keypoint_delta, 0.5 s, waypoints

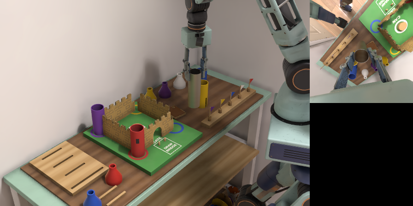R 137 778 1429, 0 100 0, -95 0 -32, 48. Base. Camera 986, -1 54 84, 100 2 0

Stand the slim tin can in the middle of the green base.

R377421441496500498504500501
